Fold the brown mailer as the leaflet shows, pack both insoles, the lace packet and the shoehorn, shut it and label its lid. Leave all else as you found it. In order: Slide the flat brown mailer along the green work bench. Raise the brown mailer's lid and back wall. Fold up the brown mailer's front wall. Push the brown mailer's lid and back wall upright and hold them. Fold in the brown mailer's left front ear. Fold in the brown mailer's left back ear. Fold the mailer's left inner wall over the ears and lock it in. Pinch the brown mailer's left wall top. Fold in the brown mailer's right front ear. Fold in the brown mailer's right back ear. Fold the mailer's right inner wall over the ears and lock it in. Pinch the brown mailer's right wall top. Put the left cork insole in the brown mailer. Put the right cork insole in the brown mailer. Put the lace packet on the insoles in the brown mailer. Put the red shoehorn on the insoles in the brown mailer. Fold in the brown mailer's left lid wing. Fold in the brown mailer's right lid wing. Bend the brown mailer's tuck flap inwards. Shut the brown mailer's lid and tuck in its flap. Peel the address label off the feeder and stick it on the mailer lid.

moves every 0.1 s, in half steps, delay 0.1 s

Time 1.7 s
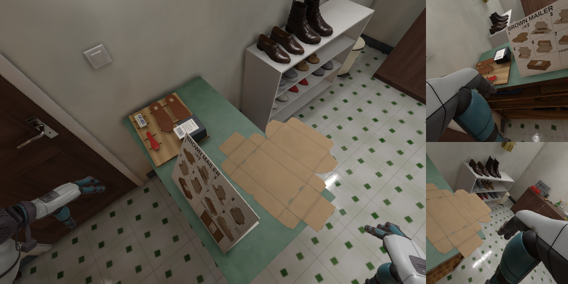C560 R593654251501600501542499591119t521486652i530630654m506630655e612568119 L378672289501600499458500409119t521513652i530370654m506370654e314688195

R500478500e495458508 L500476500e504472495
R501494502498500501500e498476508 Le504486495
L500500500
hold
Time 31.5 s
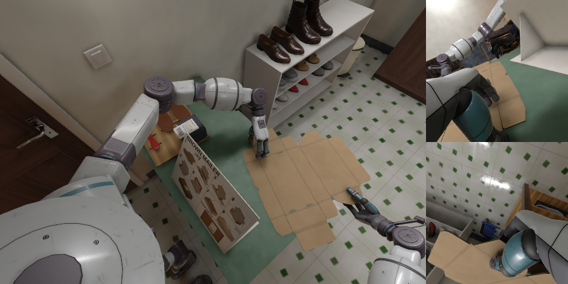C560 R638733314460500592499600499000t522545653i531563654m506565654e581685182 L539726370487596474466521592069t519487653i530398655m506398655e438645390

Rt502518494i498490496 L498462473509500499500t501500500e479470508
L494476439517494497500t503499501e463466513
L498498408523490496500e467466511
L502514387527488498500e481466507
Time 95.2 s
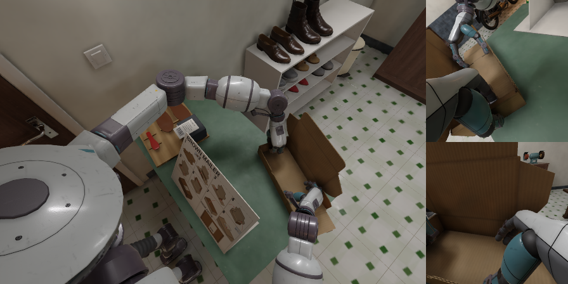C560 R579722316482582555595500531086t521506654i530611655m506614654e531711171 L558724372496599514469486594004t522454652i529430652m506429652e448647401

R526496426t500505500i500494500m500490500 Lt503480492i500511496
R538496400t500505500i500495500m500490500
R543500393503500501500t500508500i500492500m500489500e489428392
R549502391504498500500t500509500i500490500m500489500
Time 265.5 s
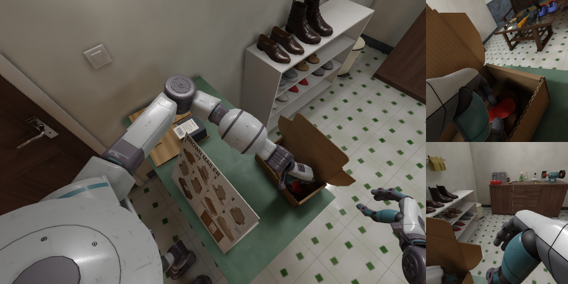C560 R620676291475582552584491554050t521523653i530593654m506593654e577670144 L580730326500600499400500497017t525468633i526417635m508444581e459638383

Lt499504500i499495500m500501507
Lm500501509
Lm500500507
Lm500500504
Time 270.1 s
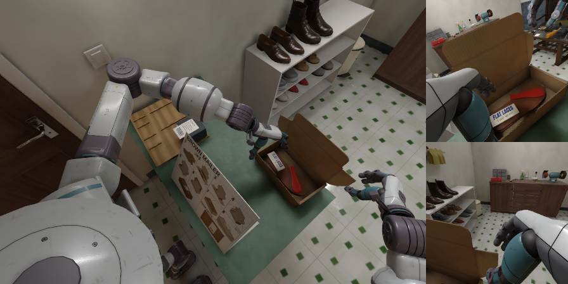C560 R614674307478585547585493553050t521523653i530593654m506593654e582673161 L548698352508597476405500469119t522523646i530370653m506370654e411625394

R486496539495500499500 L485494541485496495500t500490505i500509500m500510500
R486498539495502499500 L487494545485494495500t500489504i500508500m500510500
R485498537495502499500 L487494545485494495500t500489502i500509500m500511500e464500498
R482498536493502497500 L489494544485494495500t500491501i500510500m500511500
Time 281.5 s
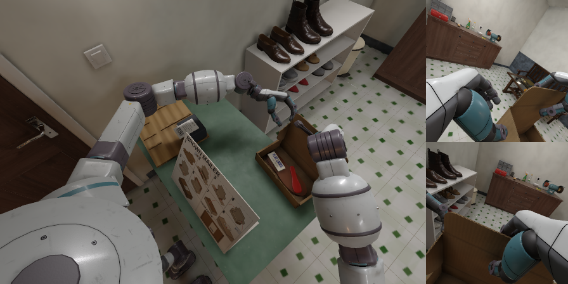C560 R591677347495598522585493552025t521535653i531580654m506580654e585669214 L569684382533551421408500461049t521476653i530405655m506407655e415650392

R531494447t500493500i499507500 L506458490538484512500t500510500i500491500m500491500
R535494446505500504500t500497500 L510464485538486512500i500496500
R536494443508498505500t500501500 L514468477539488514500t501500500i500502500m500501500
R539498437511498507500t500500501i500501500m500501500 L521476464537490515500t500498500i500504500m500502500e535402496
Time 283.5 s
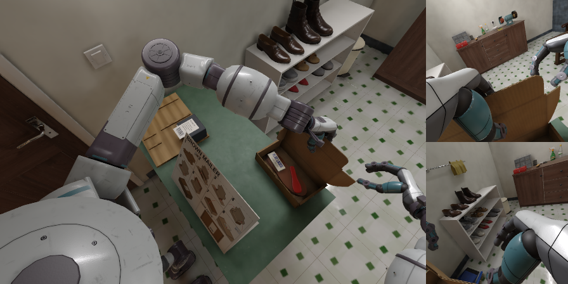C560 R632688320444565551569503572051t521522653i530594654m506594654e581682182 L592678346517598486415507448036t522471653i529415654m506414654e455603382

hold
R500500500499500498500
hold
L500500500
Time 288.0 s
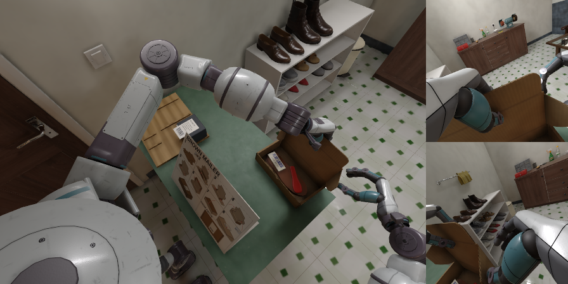C560 R612687314442553561572499569049t520524653i530594654m506594654e574690164 L592678345519597487415509448000t522450653i530433654m506434654e454604383

R471502526512510512500t502507500i500496500m500498500
R484502524510508508500t502515498i500491499m500496499
R487502522506508506500t502517497i500490499m500494499
R491500520505510504500t502522495i500487497m500491498
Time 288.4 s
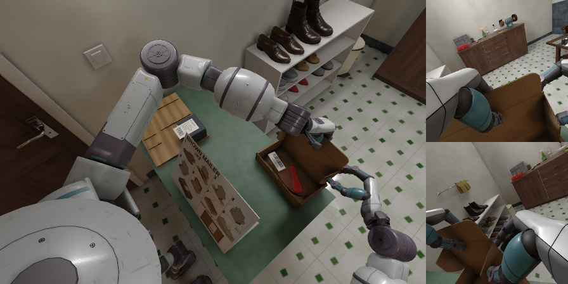C560 R605686318443544569577499564041t521529653i530589654m506591654e570696163 L592678345519597487415509448000t522450653i530433654m506433654e454604383

R492498519504508502500t502515496
R494500517501508502500t502508499i500493499m500495500
R494498517501508502500i500492499m500497500
R494498517500506500500t502505499i500491499m500496500
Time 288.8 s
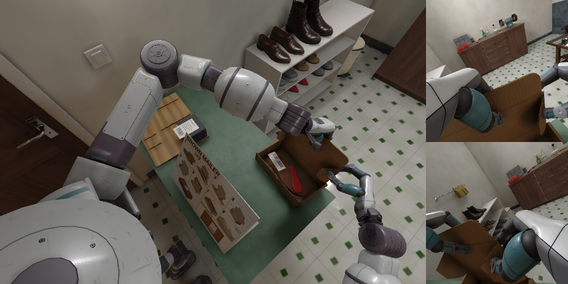C560 R603686322446541574580499560017t521545650i530581652m506582653e569697164 L592678345519597487415509448000t522450653i530433654m506434654e454604383

R493500516500506500500t502507498i500491498m500495499
R495500515500506500500t502509498i500490498m500495499
R495500515500506500500t502509498i500490498e500502504
R497500514500506500500t502508498i500490497m500496499
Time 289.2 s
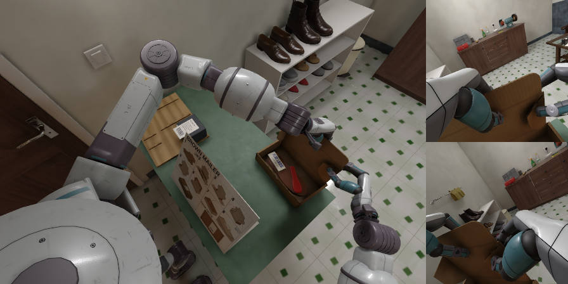C560 R603685324450541576583499555007t522549649i530576652m506577652e569698165 L592678345519597487415509448000t522450653i530433654m506434654e454604383

R497500514500506500500t501508498i499489497m500495500
R497502511t502509497i499489496
R496504509t502511496i500488496m500496499
R496508509t503513496i500487496m500495499
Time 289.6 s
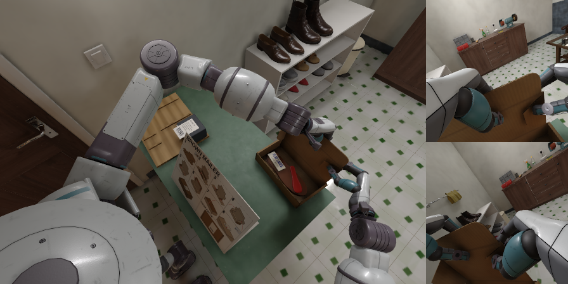C560 R603685325453540578585499552002t521551649i529573652m506574653e568699166 L592678345519597487415509448000t522450653i530433654m506434654e454604383

R496510509m500495498
R496514509
R496518509t502514495i500487495m500495498
hold
hold
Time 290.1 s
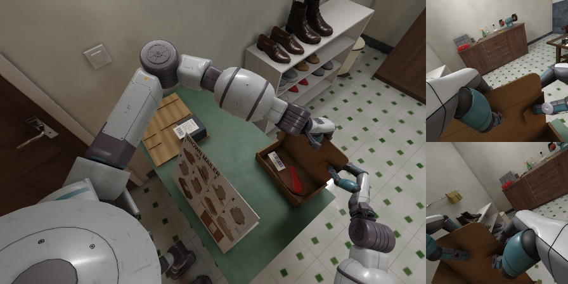C560 R603685325453540579585498552002t522551650i529572653m506573652e568699166 L591678345519597487415509448000t522450653i530433654m506433654e454604383

L504510502t501487495i500508497m500505498
L504504507t499500500i500501500m500501500
L504502507t500501500i500499500m500499500e501490497
L503498505498498501500t500499500m500500499e502488496
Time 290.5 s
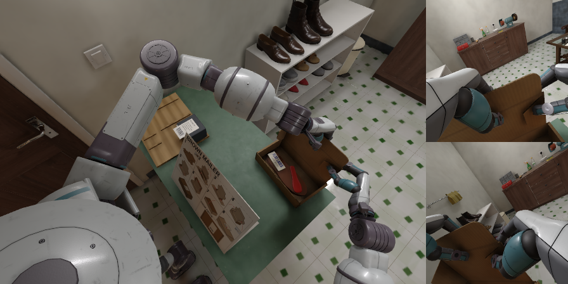C560 R603685325453540579585498552002t522551650i530572653m506573653e568699166 L592678345518597487415509448000t521453653i530432654m506433655e454604383

Rm501494497 L505484501497498502500t500499500m500500499
R496516505 L512462500491500505500
L518434499487500510500t501501499i500497500m500496500
L522414498480500514500t501499499i500499500m500498501
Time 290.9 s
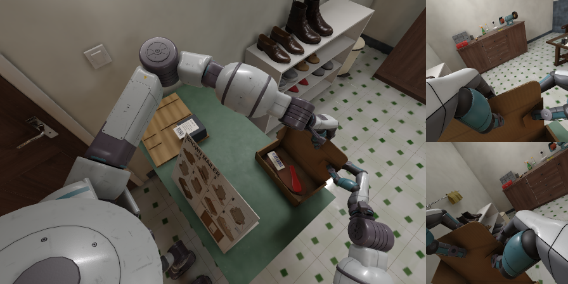C560 R603685326453540579585498552002t522551650i530573653m507573652e568700166 L593673345516597483415505447002t521455654i530432654m506433654e454602382

L536410497477500516500t501501498i500496500m500495500e533472478
Rt500513495 L550426502472498519500t501498498i500498500m500498500e553484471
L572456511470498520500t501501498i500494500m500495500e578506463
L581490519468498521500t501500499i500496500m500497500
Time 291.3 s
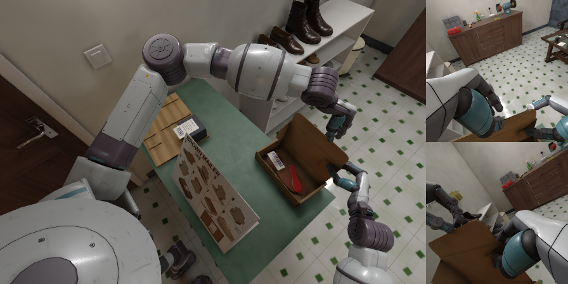C560 R603685326453540579585498552002t522551650i530573653m507573652e568699166 L600657344505594467416486447008t522457652i530428654m506428654e460597378

L568526520474498518500t500506501i500494500m500495500
L543548517479496512500t499508501i500492500m500493500
L511554507484496505500t499510501i500490500m500490500
Rt499513496m500493497 L489548497488496500500t500511500i500489500m500489500e489528513
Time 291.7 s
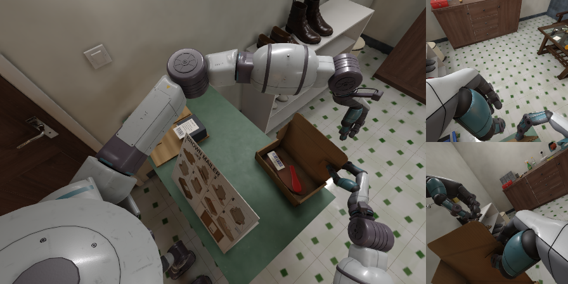C560 R603685326453540579585498552002t523551650i530573653m507573652e568699166 L611662346495587451420467450023t521463653i530419654m506420654e476605372

L474534488t500511500i500489500m500489500e472506519
L467516480t500511500i500489500m500489500
L463508478t500511500i500490500m500490500
L463508478t500512500i500490500m500490500
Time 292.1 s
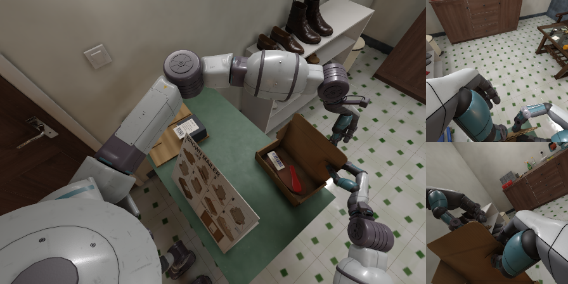C560 R603685326453540579585498552002t522550651i530572653m507573652e568699166 L606667343496585448420466450050t521476653i530405654m506406654e472608375

L464516479500500500500t500516500i500490500m500490500
L464522479502500499500t500517500i500494500
Rt500517493i500492497 L466526478501502497500t501517500
L468532477501502497500t500516500e474502515
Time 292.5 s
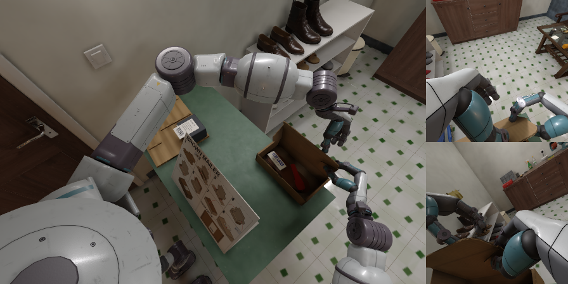C560 R602686326452540578585498553004t520547652i529567651m507574653e568700166 L598669339498586449420468449069t522484653i530395654m506395654e466607378

Rt503520493i500496499m500490495 L470536481501500497500t499515500e475500513
Rt505520493i500499500 L473538481502500496500
Rt508521492m500488494 L474542483t496512499
Rt510521493i500496499 L476544484503502498500t494510499
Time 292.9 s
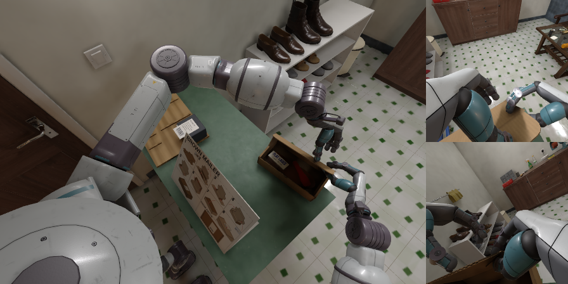C560 R601687327452540578585498553005t514545652i530564650m507577654e568700166 L593675336500586450419470449076t526491653i530395654m506395654e461607381

L485532490t493508499
L492520495t492506499
Rt513522493i500499499 Lt492503499
Lt493500500
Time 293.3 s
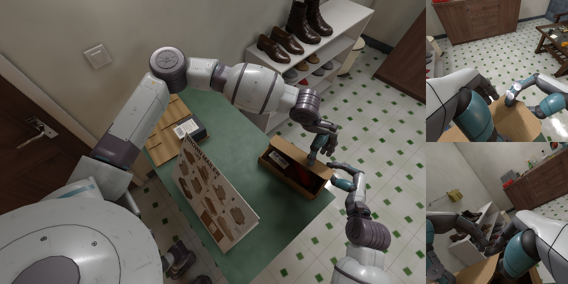C560 R602688327452540578585498553004t514545652i530562650m507577654e568700166 L591679334500587450419471449082t523497653i530395654m506395654e459609382

L497508499t494498500
Lt495497500
Rt513521493 Lt496496500
Lt497496500
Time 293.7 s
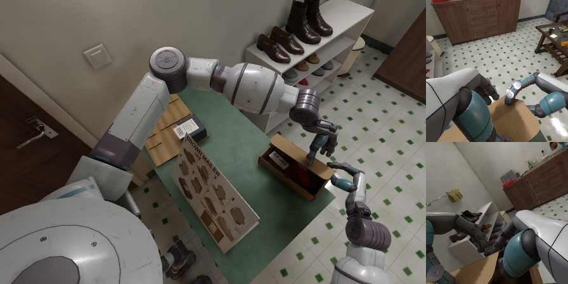C560 R602688327452540578585498553004t515546652i530563650m507577654e568700166 L591679334500587450419471450080t519495653i530395654m506395654e459609382

Rt514520493 L500508500501500497500t498495500
hold
Lt499495500
hold
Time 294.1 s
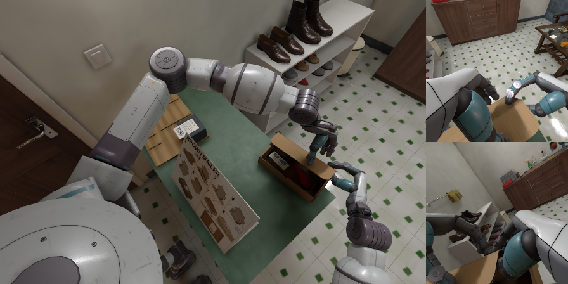C560 R602687326452540578585498553004t516546652i530564650m507577654e568700166 L591680334500587450419471450077t519493653i530395654m506395654e459609382

Rt514520493m500486493 Lt499495500
Lt500495500
Lt500494500
Rt515520493
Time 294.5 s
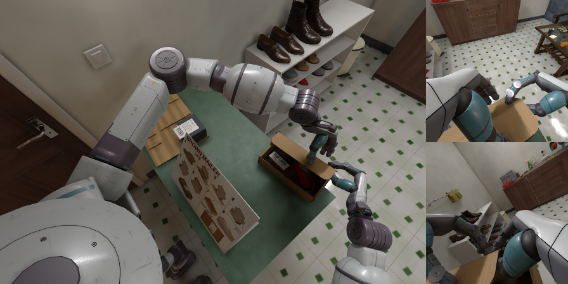C560 R602687326452540578585498553004t517546652i530564650m506577654e568700166 L591680334500587450419471450076t520491653i530395654m506395654e458609382

hold
L500506500t501494501
hold
Rt516520493i499496498
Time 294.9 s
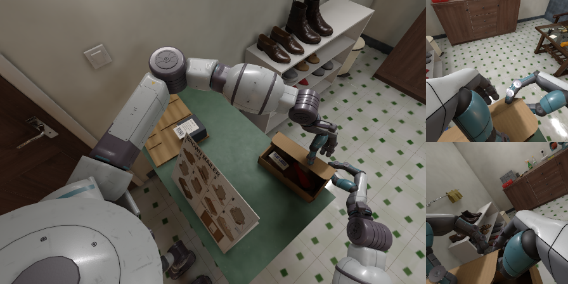C560 R603687326452540578585498553004t517546652i530564650m506577654e568700166 L591680334500587450418471450075t520490653i530395654m506395654e458609382

Lt502495500
L508494505500500500500
L515478510499500503500
L523466514
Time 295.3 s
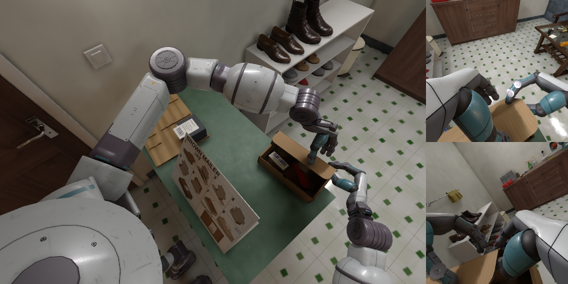C560 R603687326452540578585498553004t518547652i529565651m506577654e568700166 L591678335499586450419470450073t521488654i530395654m506395654e459609382

L527464514499498503500e522486489
L528468516t500498500e522486487
L532470518499500503500e525490487
L531472521500500500500t500501500e522494487
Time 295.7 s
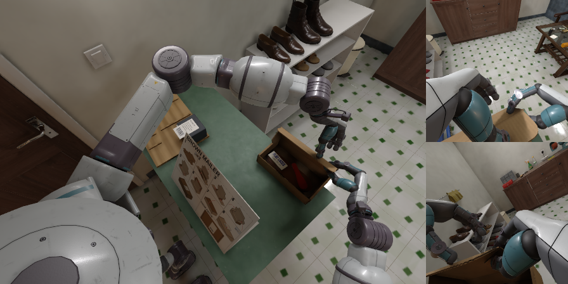C560 R602686326452540578585498553004t521547652i529567651m506575653e568700166 L596671337498586449420468450070t522485653i530395654m506395654e462607380

Rt511518493i500492497m500489495 L532470518502500499500t500503500e522492487
L525464515508500490500t500504500e503480493
L517452509515500482500
L507450503520500474500
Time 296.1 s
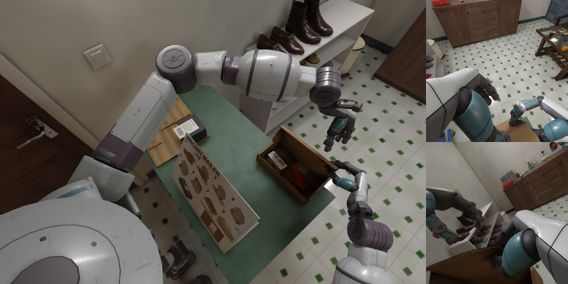C560 R603686327452540578585498553004t522547652i530568651m506574653e568699166 L602665341500587452418472449073t522488653i530395654m506395654e466605377

L502446499524500470500
L500444500525500468500
L502446499525502468500e464460505
L502464499517502478500
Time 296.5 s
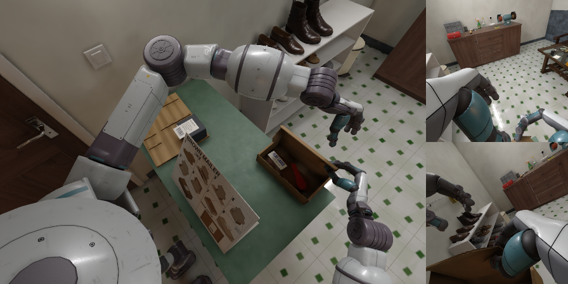C560 R602686326453540578585498553004t522547652i530568651m506575653e568699166 L603654342519592466415498447074t522489653i530395654m506395654e460598379

L502484499
hold
hold
L500502500
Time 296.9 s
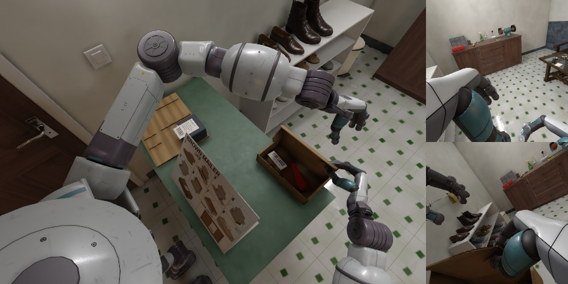C560 R602686326453540578585498553004t523547652i530568651m506574653e568700166 L604651342525593471415507448074t522489653i530395654m506395654e457595379

R500506500
R497502499t509517493i499490496
R494500494498504501500
R489500490498506501500
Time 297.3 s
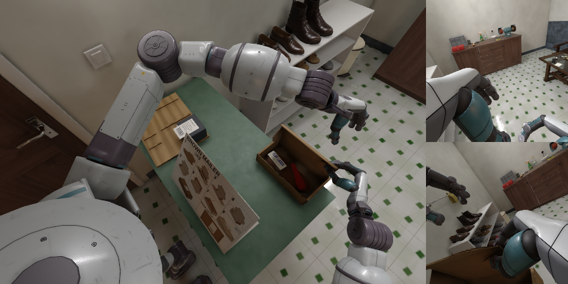C560 R602686326453540578585498553003t523547652i529568651m506573653e568700166 L604651342525593471415507448074t522489653i530395654m506395654e457595379

R485500486498508501500
R481500484498510501500
R479502480498512501500
R479502480498512501500t507518494m500492496
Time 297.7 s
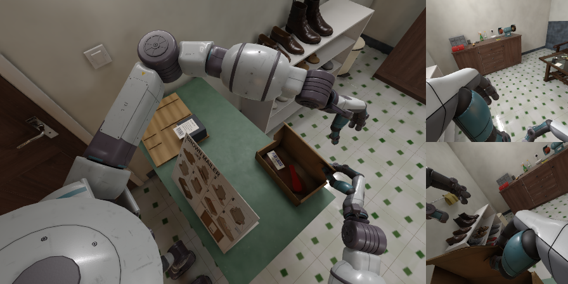C560 R599686323457541581588498547003t523546652i529567651m506572652e566701163 L604651342525592471415507448074t522489653i530395654m506395654e457595379

R480502482500512500500
R480502482500512500500e476520487
R482500485500510500500t507519493i500489496m500491495e479516489
R490500492498506501500e489508493
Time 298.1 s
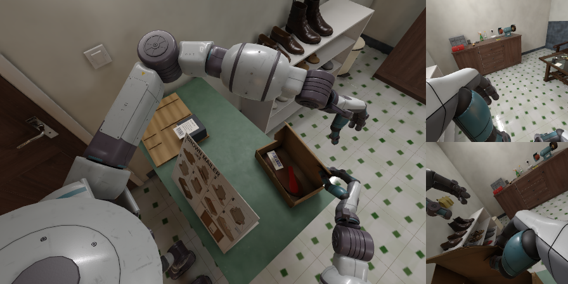C560 R595686320464541584592498540003t523546652i529568651m506572652e561706160 L604651342525592471415507448074t522489653i530395654m506395654e457595379

Re497504499
R500502500
Rt506520493i500488495m501492496
Rt504517494i500490496m501493497
